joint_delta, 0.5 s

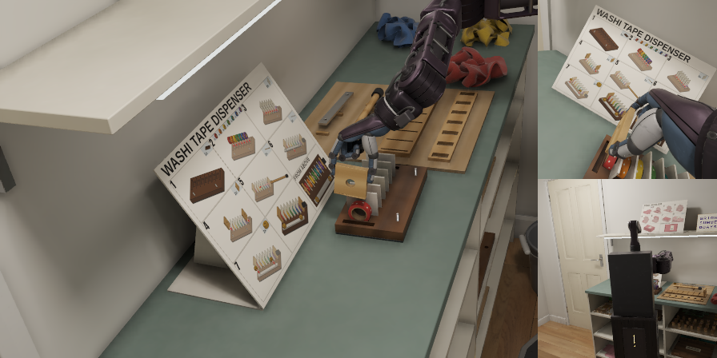R joints 89 7 -103 84 42 -69 112, 598 98 132, 20 26 -95, 96 -26 13, 37, tips 12 5 105, 12 71 105, 6 38 53, -9 36 47, -18 35 43. Torso joints 662. Base. Camera 530 1129 785, 18 -83 -53, -98 -12 -14

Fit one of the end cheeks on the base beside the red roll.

R442481467455437541534485t501522498i502478497m500500500r500500500l501499501 T499 B500500500
